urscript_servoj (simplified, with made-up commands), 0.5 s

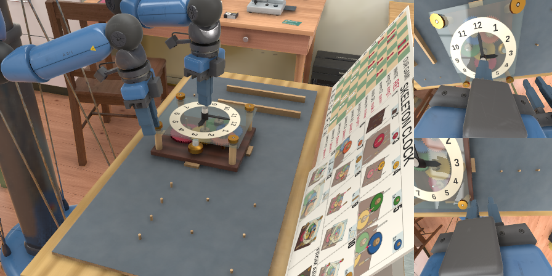R joints -9 -4 117 -1 -103 0, 426 -174 126, 17 2 -98, 16 -99 0, 24. L joints -29 25 80 1 -106 9, 513 -43 140, 0 0 -100, -34 -94 0, 0. Torso joints 818. Base. Camera 823 -965 685, -26 79 -56, 95 31 0
right: servoj([-0.1533, -0.0736, 2.0342, -0.0113, -1.7922, -0.0076])
right: rq_move(191)
left: servoj([-0.5090, 0.4432, 1.3995, 0.0155, -1.8462, 0.1618])
left: rq_move(255)
set_torso([0.818])
set_base([0.000, 0.000, 0.0000])

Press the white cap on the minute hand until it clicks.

right: servoj([0.0378, -0.0786, 2.0397, -0.0076, -1.7936, -0.0131])
right: rq_move(81)
left: servoj([-0.3717, 0.3451, 1.5607, -0.0100, -1.8558, 0.1494])
left: rq_move(111)
